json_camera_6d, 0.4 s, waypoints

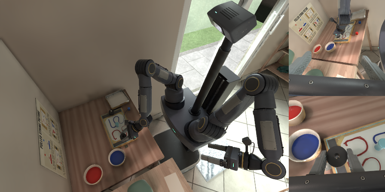R -143 273 1012, -68 57 46, -21 -76 62, 43. L 286 250 680, -81 -5 59, 59 -15 79, 110. Base. Camera 1891, 2 -64 -77
{"right": {"position": [-0.143, 0.273, 1.012], "rotation": [-0.701, -0.323, -0.636, -0.213, -0.756, 0.619], "gripper": 0.043}, "left": {"position": [0.286, 0.250, 0.680], "rotation": [-0.049, -0.988, -0.147, 0.589, -0.147, 0.795], "gripper": 0.110}, "base": [0.000, 0.000, 0.000]}

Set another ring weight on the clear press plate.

{"right": {"position": [-0.144, 0.279, 1.021], "rotation": [-0.701, -0.323, -0.636, -0.213, -0.756, 0.619], "gripper": 0.033}, "left": {"position": [0.286, 0.250, 0.680], "rotation": [-0.048, -0.988, -0.145, 0.588, -0.146, 0.796], "gripper": 0.110}, "base": [0.000, 0.000, 0.000]}
